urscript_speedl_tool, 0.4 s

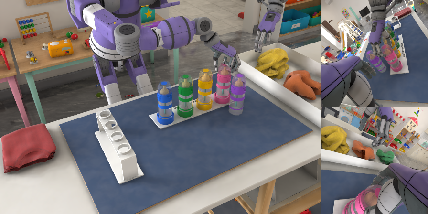R 246 673 1191, 2 100 0, 99 -2 -12, 46, tips 15 14 124, 23 74 125, 6 75 124, -10 42 56. L 414 615 1287, 0 100 0, 54 0 84, 77, tips 15 -1 124, 24 -92 125, 7 -93 125, -10 -40 66. Base. Camera 841, -2 58 81, 100 4 0

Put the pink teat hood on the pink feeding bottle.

speedl(in_tool([-0.001, 0.002, -0.041, 0.00, 0.00, 0.00]), a=5) # right
rq_move(172) # right
set_thumb([0.000, 0.000, 0.000]) # right
set_index([0.000, 0.000, 0.000]) # right
set_middle([0.000, 0.000, 0.000]) # right
set_ring([0.000, 0.000, 0.000]) # right
speedl(in_tool([0.000, 0.000, 0.000, 0.00, 0.00, 0.00]), a=5) # left
rq_move(51) # left
set_thumb([0.000, 0.000, 0.000]) # left
set_index([0.000, 0.000, 0.000]) # left
set_middle([0.000, 0.000, 0.000]) # left
set_ring([0.000, 0.000, 0.000]) # left
set_base([0.000, 0.000, 0.000])
